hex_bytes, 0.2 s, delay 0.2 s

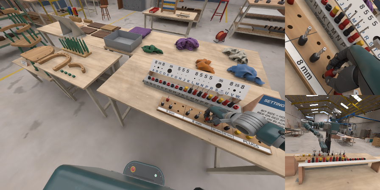R 388 560 251, 0 100 0, 1 0 100, 11, tips 15 34 124, 24 59 125, 6 60 125, -9 41 57, -21 41 52. Base. Camera 614, 0 79 61, 100 0 0

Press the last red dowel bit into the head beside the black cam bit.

69F8846D18028018AEFFF800800800800800800800800800800800800800800800800800800
